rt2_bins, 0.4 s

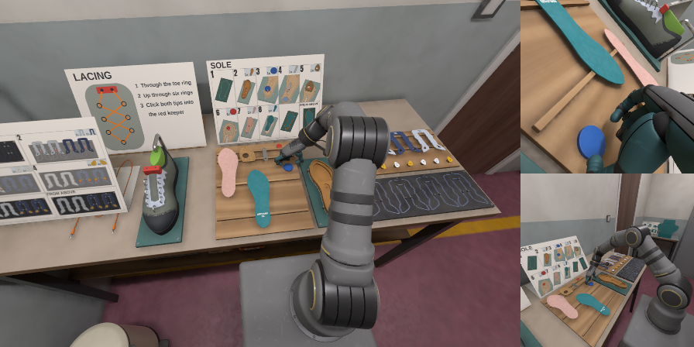R 496 -9 25, 0 0 -100, 0 100 0, 28, tips 13 11 91, 13 67 91, 5 37 62. Base. Camera 13 150 647, 59 -7 -80, -12 -99 0

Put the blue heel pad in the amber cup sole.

0 127 128 114 128 128 130 165 128 128 128 128 128 128 128 128 128 128 128 128
